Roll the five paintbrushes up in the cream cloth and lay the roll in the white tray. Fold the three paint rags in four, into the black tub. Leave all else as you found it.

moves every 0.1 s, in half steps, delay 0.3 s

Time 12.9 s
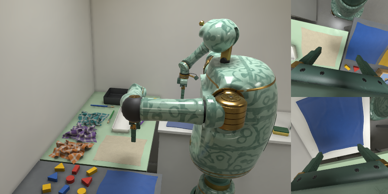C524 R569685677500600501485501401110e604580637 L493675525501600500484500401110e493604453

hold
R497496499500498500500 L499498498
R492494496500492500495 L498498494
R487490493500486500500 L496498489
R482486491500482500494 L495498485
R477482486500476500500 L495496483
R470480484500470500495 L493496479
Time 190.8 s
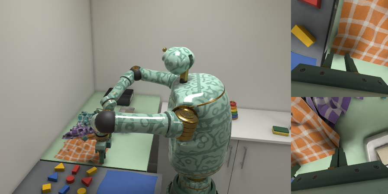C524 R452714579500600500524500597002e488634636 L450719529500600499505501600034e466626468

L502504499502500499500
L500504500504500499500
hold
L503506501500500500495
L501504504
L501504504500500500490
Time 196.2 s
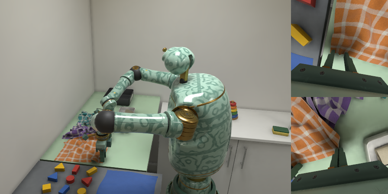C524 R452714579500600500524500597002e488634636 L450719532500600500505500600024e466627470

L501508504499500498495
L501508504
L501506504500500500495
L501506504
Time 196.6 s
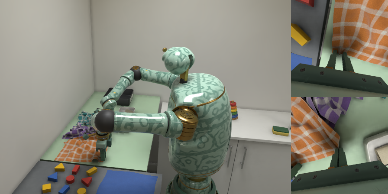C524 R452714579500600500524500597002e488634636 L450719533500600500505500600015e466627471

L501508504502500499497
L501508504
L501508504499500498495
L502506506
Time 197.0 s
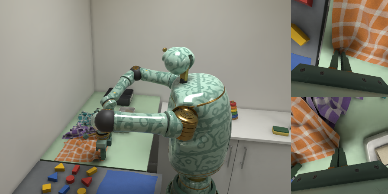C524 R452714579500600500524500597002e488634636 L450719533500600500506500600005e466627472

hold
hold
hold
hold
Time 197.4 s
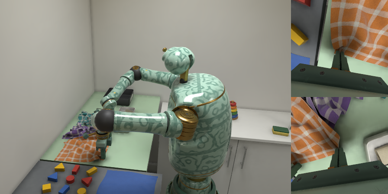C524 R452714579500600500524500597002e488634636 L450719534500600500505500600002e465627472

hold
L502508499
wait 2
R503494501 L503498501500500500500
R504486501501498502500 L503488501500502500500
R507474502501496502500 L501474502501504502500
R511468501501496502500 L501460502501504504500
R513460502501494502500 L501448504501506504500
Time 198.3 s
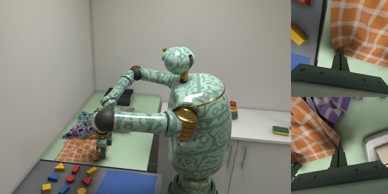C524 R452713579500600500524500597002e488633636 L450718535500600500506500600002e465627473

R513454502501494502500 L501440504501506502500
R515448502501492504500 L501436504499508503500
R517448501501492504500 L503436503499508504500
R517446501501494504500 L507438502501506504500
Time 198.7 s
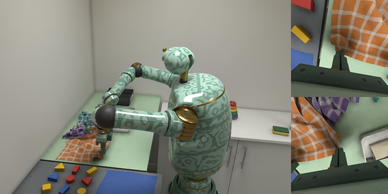C524 R454705580497600500520500598002e490627639 L450708535498600501510499600002e467620471

R519446500 L511440501501504504500
R520444498501498504500 L516440499499502504500
R522442497501498504500 L522440497499500504500
R524442497501500504500 L524440497501500504500
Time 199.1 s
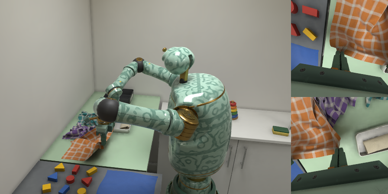C524 R457695580495600501516500599002e492622641 L451696536495600501514499599002e469614469

R524442497501500504500 L523442495501500504500
R524442497501500504500 L524442497499500504500
R524442497501500504500 L525442499499500504500e522460491
R524440497501500504500 L524440497501500504500e526460488
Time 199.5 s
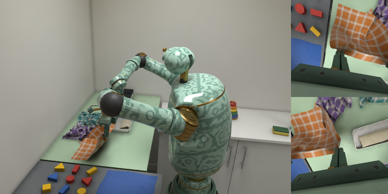C524 R461683579491600501515500599002e495615642 L455684535492600502514499599002e472607466

R524442497501500504500 L524440497501500504500
R526444496501500504500 L526444496499502504500
R530446495501500504500 L530446495499502504500
R534448496501500504500 L536448495501500504500
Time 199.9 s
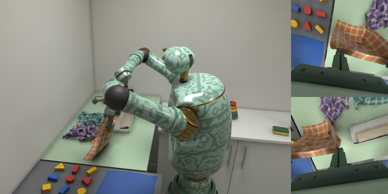C524 R466671579488599502515500599002e499607644 L460672534488599502514499599002e477599464

R538452494501500504500 L540452494501500504500
R544456494501500504500 L544458493
R546460494 L546460494499500503500
R548460493501500502500 L548460493499500504500
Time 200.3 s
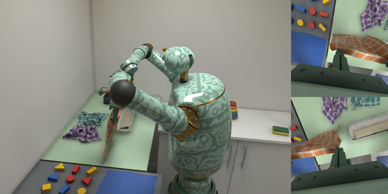C524 R473659578485599502515500599002e503600644 L467660533485599503515499599002e482593461

R548462491501500504500 L548460493
R544466493e522472497 L544466493501500502500
R536472495 L534472494
R526478496500500500500 L526480496500500500500
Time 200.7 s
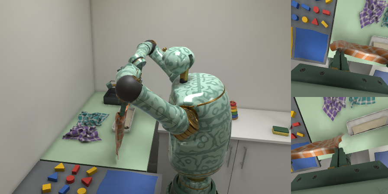C524 R482651576482598503515500599002e507595645 L476652532482598503515500599002e488588458

R518484497 L518484498
R510492499 L510492499
L504498499500500500500
hold
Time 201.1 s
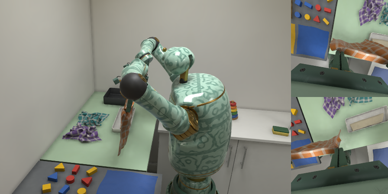C524 R489645575481598503515500599002e511590644 L483646531481598503515500599002e492585457

hold
R502498499501500502500
hold
hold
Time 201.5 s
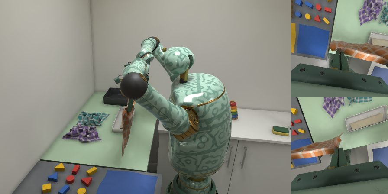C524 R490645575481598503515500599002e511590644 L483646531481598503515500599002e492584456

R500500500
hold
hold
hold
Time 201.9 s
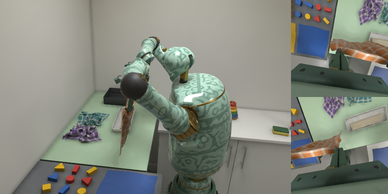C524 R490645575480598503515500599002e512590644 L483646531481598503515500599002e492584456

hold
hold
hold
hold
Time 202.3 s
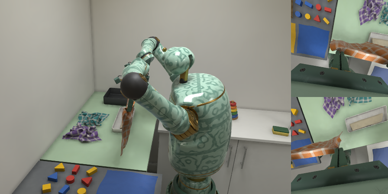C524 R490645575480598503515500599002e511590644 L483646531481598503515500599002e492584456

hold
hold
hold
hold
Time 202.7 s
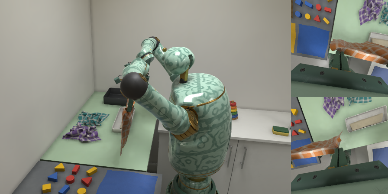C524 R490645575480598503515500599002e511590644 L483646531481598503515500599002e492584456

R506504498499500498500 L506504500
R510510499 L510508499499500498500
R516516497499500496500 L516514497499500496500
R522522495498498494500 L520518496498500494500
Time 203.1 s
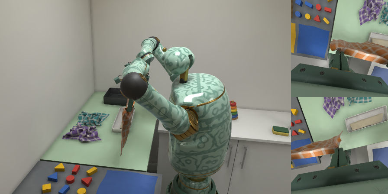C524 R490645575481598503515500599002e511590644 L483646531481598503515500599002e492584456

R526528496500498492500 L524526497500500492500
R528532495499500490500 L527530498499500490500e490506503
R520534496499500490500 L520532498499500490500
R510534499497500490500 L510532499497502490500
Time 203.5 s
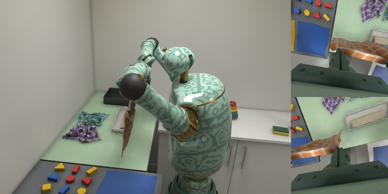C524 R494650574485599502514500599002e509592644 L488650530485599502515500599002e490586457

R496536501498500492500 L496534499499500490500
R482534503500500492500 L482534503500500492500
R474532504500500494500 L474532504500500494500
R470530505498500494500 L470530503498500494500
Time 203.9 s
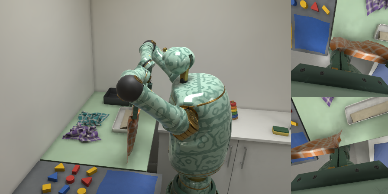C524 R497656574491600501515500599002e507595644 L490656530491600501515501599002e488587458

R468528506498500494500 L468528504498500494500
R466526504498500494500 L466526506498500494500
R466526504499500496500 L464526507501500496500
R466526504499500496500 L464526505501500496500
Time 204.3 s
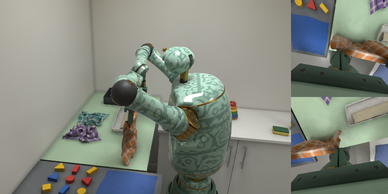C524 R491663575496600500515500599002e503600645 L484663531497600500515500599002e484592459

R466526504500500494500 L466526504499500496500
R466524504500500494500 L466524504499500496500
R466526504499500496500 L466524504500500494500
R464526505499500496500 L466524504500500494500
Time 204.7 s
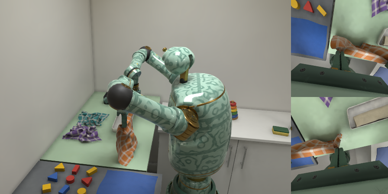C524 R484669576500600500515500599002e501605645 L477669532501600500515500599002e480596461

R466526506498500494500 L466526506499500496500
R466524506498500494500 L464526507499500496500
R466524506499500496500 L464526507498500494500
R464524505501500496500 L464524505500500494500
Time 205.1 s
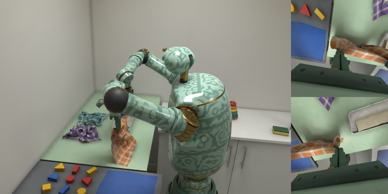C524 R475675577506600499515500599002e498610644 L469675533506600499515500599002e476601464

R464526505501500496500 L466524504501500496500
R466526504499500496500 L466524504499500498500
R466524504 L464526505499500498500
R464526505499500498500 L464526505499500496500
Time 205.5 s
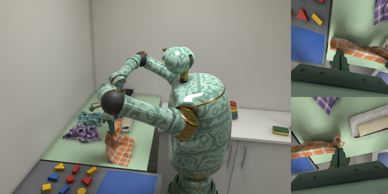C524 R468680578510600499515500599002e496613642 L462680534510599498515500599002e473605466

R464526505499500496500 L464526505
R466526504499500496500 L464524505499500498500
R464524505499500498500 L466524504501500496500
R464524505499500498500 L466524504
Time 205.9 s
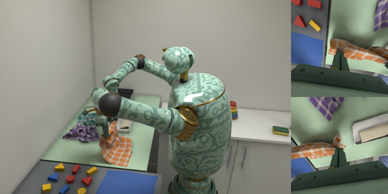C524 R461686579512599498515500599002e493617640 L454686535513599498515500599002e471609470

R464524505499500496500 L464526505499500498500
R466524504499500496500 L464526507499502498500
R466526504 L464526507499500496500
R466526504501500497500 L466524504499500496500
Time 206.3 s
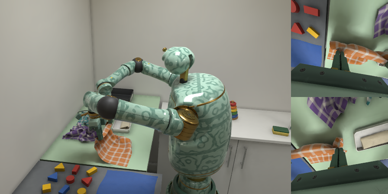C524 R453691580515599497515500599002e490621636 L447691536516599498515500599002e468614474

R470522503501500497500 L470520503
R474516504499500498500 L474518504500500500500
R482512503 L482512503500500500500
R488508502500500500500 L488508502
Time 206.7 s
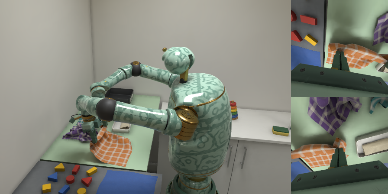C524 R445697581518598497515500599002e487625631 L439697538519598497515501599002e466619480

R494504500 L494504500500500500500
hold
hold
hold
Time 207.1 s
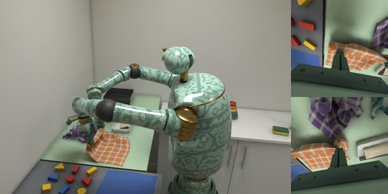C524 R442700582519598497515500599002e486628628 L435700538519598497515500599002e465622483

L500498500
R496498501 L496498501
R492498502 L492496502501500502500
R486498502501500502500 L486496502
R482496503499500504500 L482496502501500504500
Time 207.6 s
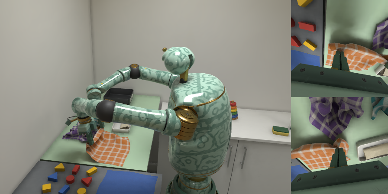C524 R441700582519598497515500599002e485628627 L435700538519598497515500599002e465623484

R476494503500500506500 L476496503502500506500
R472494505500500508500 L470494505502500508500
R470494505502500508500 L468494506500500508500
R470494505502500506500 L470494503500500508500
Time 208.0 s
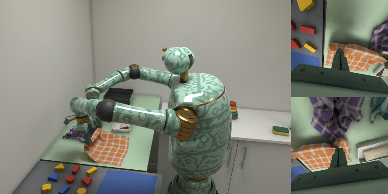C524 R437699583517599497515500599002e485628626 L431699539517599498515500599002e465623485

R472496505502498506500 L474496504
R478496503500498506500 L478496503501502504500
R484496503 L484496503501502504500
R490496501501500504500 L490496501501500504500
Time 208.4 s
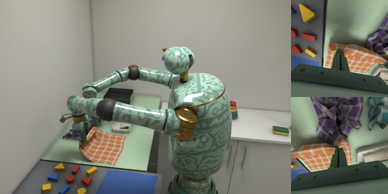C524 R431698584512599498514500599002e484629622 L424698540512599498514500599002e465624489

R494498500 L496498501
hold
L500498500
R503498501
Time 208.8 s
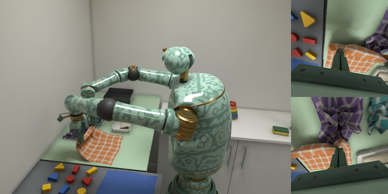C524 R428698584510600499514500599002e484629621 L422698540510599499515500599002e465624490

hold
hold
R508498498 L508500500501500502500
R514500498 L514500498
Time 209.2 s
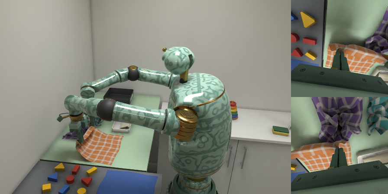C524 R428698584510600499514500599002e484629621 L422698540510599499515500599002e465624490

R522500497499500503500 L522500497501500504500
R530502495499500504500 L529500497499500504500
R536502495500502506500 L538502494500500506500
R542502495502502506500 L544502493500500506500
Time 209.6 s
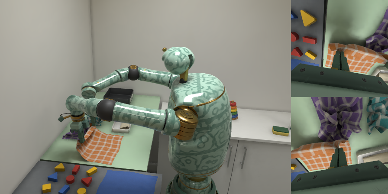C524 R431698584509600499514500599002e484628624 L424698540509600499515499599002e465623487

R546502494502500506500 L544502493502500506500e506480467
R546504494500500506500 L544504493502500506500e506480473
R544506494500500506500 L544506494502500506500
R544508494502500506500 L544510493500500506500
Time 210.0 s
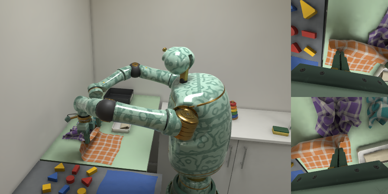C524 R439699583504600499515500599002e487626631 L432699539504600499515500599002e466620480

R542514493 L544514493
R542518493500500500500 L542518493
R541520496 L542520493
R542520495 L540522494
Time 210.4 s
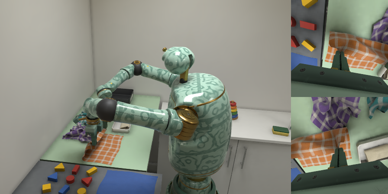C524 R447700582500600500515500599002e489625636 L440701537500600500514500599002e467617476

R542522493 L542522493
R540522494 L540522494
R538524494 L540524494
R538526494 L538524494
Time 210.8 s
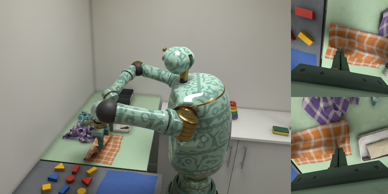C524 R456705580500600500515500599002e490627639 L449706536500600500515500599002e467618473

R538528494e502508506 L536526495
R536528495 L536528495
R530526495 L530526497
R524522497 L524522497
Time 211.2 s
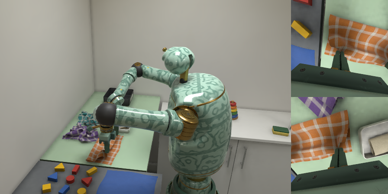C524 R463710579500600500515500599002e491630640 L456710535500600500515500599002e467620472

R518516498 L518516497
R514510498 L514512498
hold
R504502499
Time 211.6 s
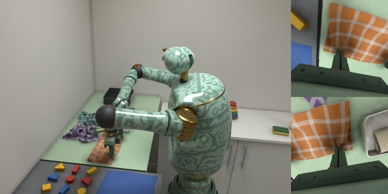C524 R469716578501600500515500599002e490632641 L462716534500600500515500599002e466623471

hold
hold
hold
R501498504500500500510 L501502496500500500510
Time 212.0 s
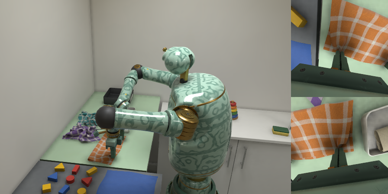C524 R470717578501600500515500599002e490633641 L463716534500600500514500599002e466623471

R502498508500500500523 L499502490500500500527
R502498514 L497502484
R503498518501500502516 L498498482502502499517
R506498519 L498496480
R505498517500498500503 L498496480500500500504
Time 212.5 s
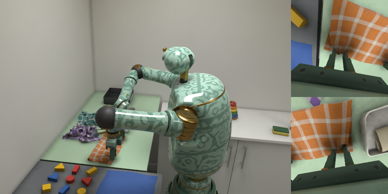C524 R470717579501600500515500599025e491633642 L463717533500600500514500599029e467624470

R503496518 L498496480
R503494516 L498496482
R503488510 L500490487
R501482504 L500484494
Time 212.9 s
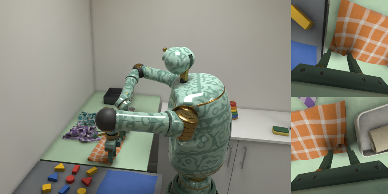C524 R471717582500600500515500599044e493632645 L463716529500600500515500599050e467623466

R501478502 L499480498
R501478502 L500480500
R502478499 L503478501
R502480499 L502478499
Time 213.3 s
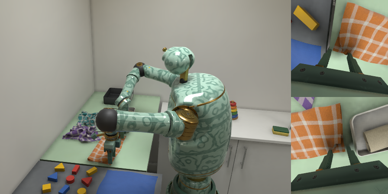C524 R471714585500600500514500599044e494631647 L462715526500600500515500599050e468622464

R502482499 L500482500
R500486500 L500488500
hold
hold
